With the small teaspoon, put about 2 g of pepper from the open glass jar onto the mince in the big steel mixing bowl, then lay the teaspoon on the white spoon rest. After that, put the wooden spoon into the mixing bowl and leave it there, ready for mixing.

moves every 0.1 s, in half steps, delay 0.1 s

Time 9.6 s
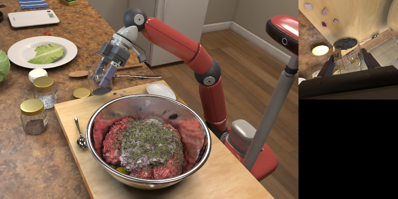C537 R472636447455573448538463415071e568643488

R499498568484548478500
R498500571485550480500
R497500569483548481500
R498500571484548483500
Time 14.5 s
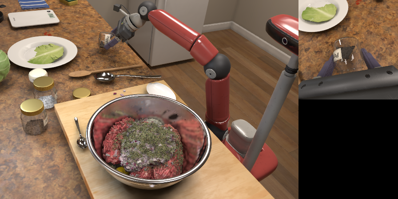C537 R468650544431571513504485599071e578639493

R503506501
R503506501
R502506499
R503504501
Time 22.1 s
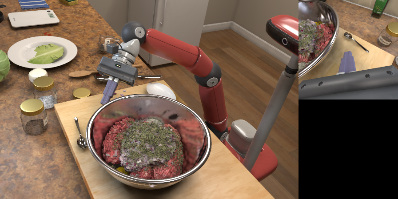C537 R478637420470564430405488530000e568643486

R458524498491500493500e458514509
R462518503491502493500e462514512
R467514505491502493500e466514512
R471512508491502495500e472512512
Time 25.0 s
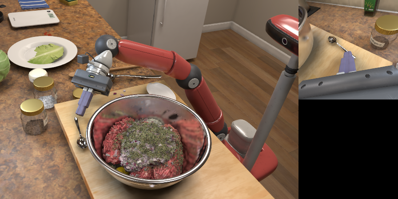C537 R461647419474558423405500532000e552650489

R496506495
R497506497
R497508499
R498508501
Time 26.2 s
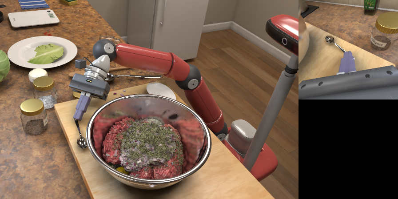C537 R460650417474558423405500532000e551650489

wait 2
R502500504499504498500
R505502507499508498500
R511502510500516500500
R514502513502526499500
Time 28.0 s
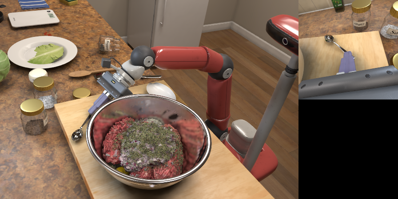C537 R469650425438561451438500579000e580638492

R501476502500490500507
R501474502500480500511
R500482500500466500500
R501492497500452500513
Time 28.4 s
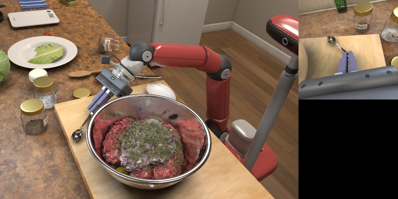C537 R469647425441561447433500574005e578639492

R502498499499446498500
R502496499499444498505
R504496500498450501500
R503498501498458501500
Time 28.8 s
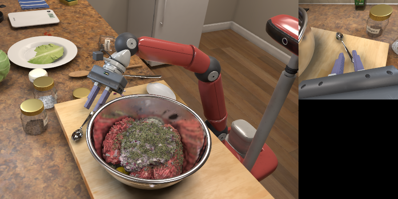C537 R469646424464562430411501546023e567642491

R505496502498472501500
R503498503500482500500
hold
hold
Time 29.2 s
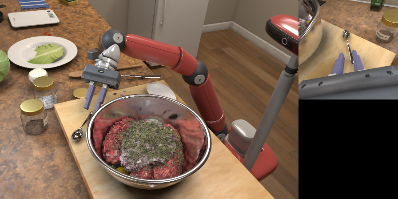C537 R470645424480561424403500525023e557647491

hold
R498504496500498500500
R495508493
R493514490500498500500
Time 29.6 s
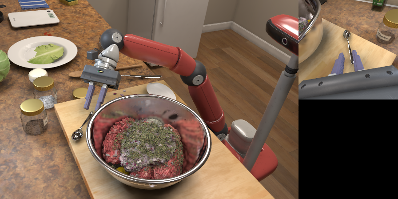C537 R469646424482562423403500523023e556647491

R494514492500498500500
R497514493
R498510496
R501508497
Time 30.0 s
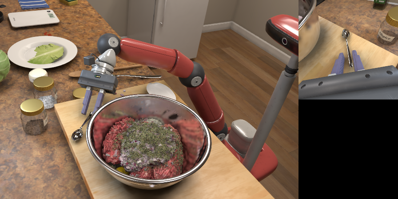C537 R468649422483562423403500522023e555648490

R502506499
hold
hold
R501498502498500501476
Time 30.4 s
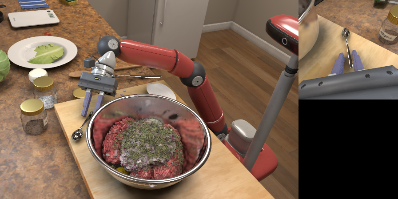C537 R468651421482562423403500522023e555648490

hold
R501498502500500500500
hold
hold
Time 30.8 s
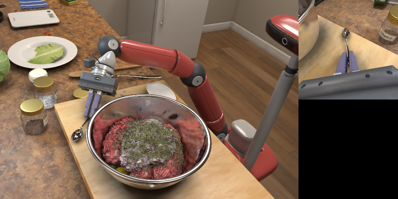C537 R468650421482561423403500522007e556648490

hold
R502488506
R505478511500502500500
R512470534500510500500
R521468559500520500500
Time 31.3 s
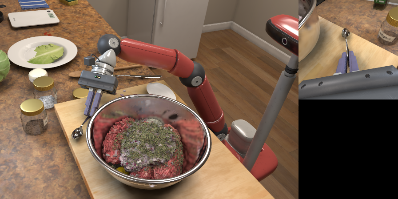C537 R468649422482562423403500523007e555648490

R531464587498528501500
R535466601500534500500
R538474608500538500500
R538482610500540500500
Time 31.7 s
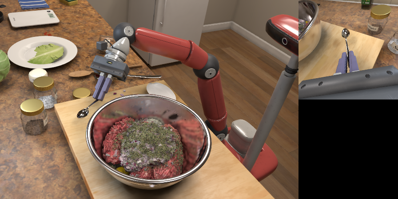C537 R474642437468561427408500540007e571640497

R539488612500542500500
R539492612502542499500
R539494612502542499500
R540494613502542499500
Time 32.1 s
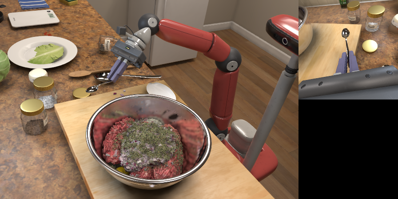C537 R482639460449561440424500565007e592636504

R540494613500544500500
R543494614500542500500
R542498613500540500500
R540502613502538499500
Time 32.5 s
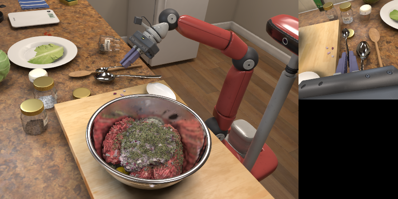C537 R490638483433561458447500585007e610636508

R540506613502536499500
R540508613500534500500
R541508615500532500500
R540508613500532500500
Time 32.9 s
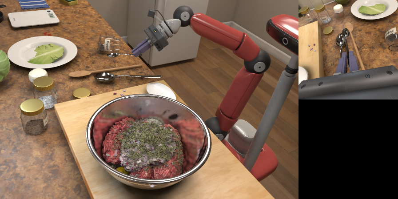C537 R498639503425561475468500595007e622639508

R538512608499532498500
R536514598499528498500
R527522578502522499500
R522528560502516499500e521508504
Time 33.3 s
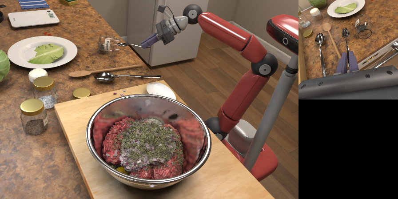C537 R507642528421561493492501600007e628640505

R515534546502512499500e524508516
R513538540500508500500e524508520
R510534533500506500500e518508512
R508526525500506500500e511506504
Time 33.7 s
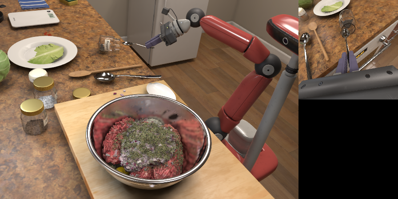C537 R511647538421561501501500600007e633642507

R504514514
hold
hold
hold
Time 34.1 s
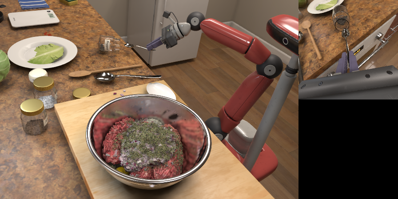C537 R512652542421561503504500600007e635643508

hold
hold
R495500498
hold
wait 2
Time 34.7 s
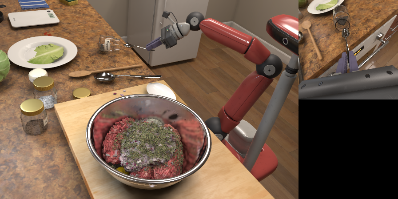C537 R512652542421561503504500600007e634643508

R496500502506500498500
R494500501515500496500
R488500498529498492500e491496495
R484498498543498488500e488494497
R478496499556498484500e482492495
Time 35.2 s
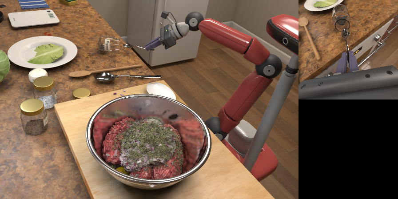C537 R511652542423563509503489599007e633642507

R473496498566498482500e477492488
R473494498569498483500e476492484
R473492498569496483500e475492476
R469490498566496480500e467490469
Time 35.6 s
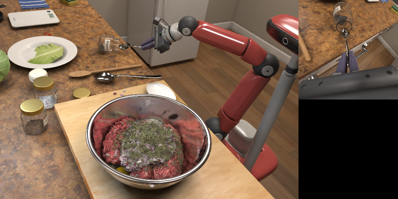C537 R506651542430562536498448585007e629641505

R462492497565498479500
R453492496560500478500
R449492498554500479500
R450490500550500479500
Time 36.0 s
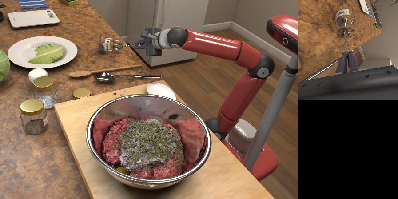C537 R499649541437549561486416553007e620638500

R452492499546500480500
R461498501533500486500
R469504504518500492500
R480508509503500497500
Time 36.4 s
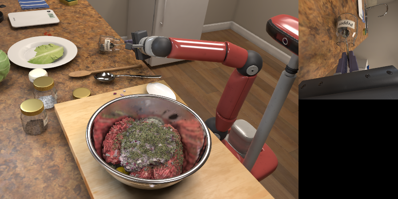C537 R489648540443536574474407525007e608636500

R487510510489500500500
R495506509474500500500
R499502507461500501500
R501502506452500501500
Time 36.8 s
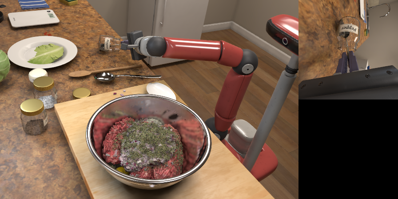C537 R486649542444541572473409531007e605636501

R501502506451500502500
R500502504451500502500
R499502503451500502500
R501502502451500502500
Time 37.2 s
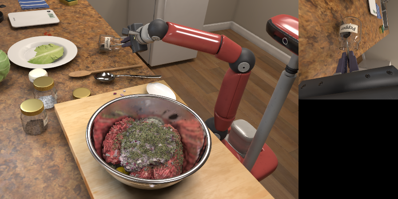C537 R486650543444562554474424559007e602636502

R500502504451500502500
R500502504451500502500
R500502504451500502500
R501500502451500502500
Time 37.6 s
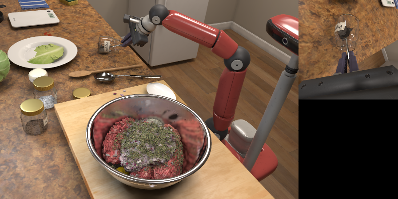C537 R486650543443575533474445580007e598636505

R501502502451500502500
R501502502451500503500
R501502502451500503500
R501502502451500503500
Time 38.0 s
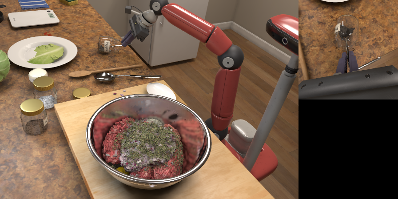C537 R486651544442581502475480595007e593636508

R500502500453500503500
R506504498458508509500
R508506494466518517500
R512506493485526522500
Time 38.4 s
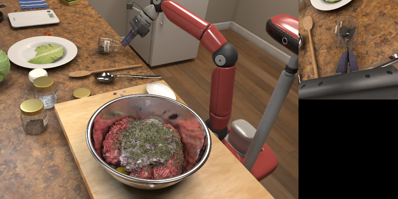C537 R486652544439576477477511597007e589636510

R514506492505530522500
R516504491519530520500
R521502493525528518500
R537500495519520509500
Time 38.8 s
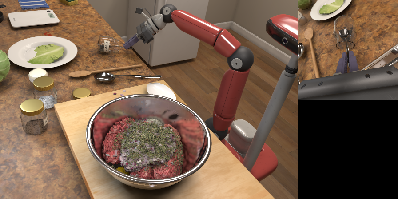C537 R488653542424565490495510599007e605636504

R555498496511510504500
R565496498
R569494499
R569494499
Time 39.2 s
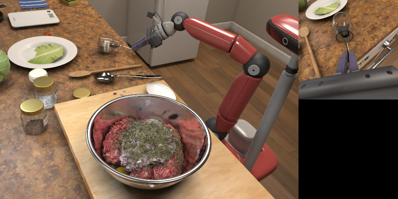C537 R498653541421561503504500600007e618638498

R556496498
R529498501
hold
hold
